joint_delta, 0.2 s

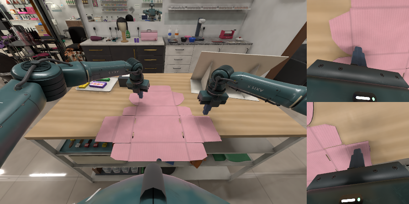R joints 82 50 -86 93 -96 89 -137, 499 -267 891, 1 -1 -100, 0 -100 1, 0. L joints 94 13 -107 59 -85 67 -148, 627 73 894, 23 -5 -97, -26 -97 -1, 0. Torso joints 361. Base. Head 0 41. Camera 114 0 1297, 75 0 -66, 0 -100 0

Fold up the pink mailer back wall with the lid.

R501501500505500501503500 L502504500507499499504500 B535478502 E499500
